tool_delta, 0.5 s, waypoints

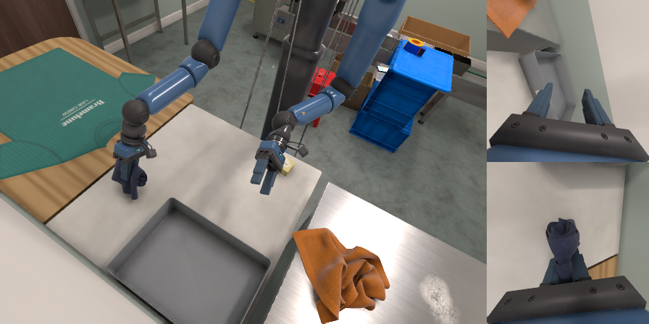R -300 728 458, -21 90 -39, -43 -44 -79, 18. L 118 596 365, -33 23 -92, -53 -85 -2, 57. Base. Camera 800, 9 80 59, 99 -11 0

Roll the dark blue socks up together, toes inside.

R492515544500498504540 L537462530541532419500 B500500500
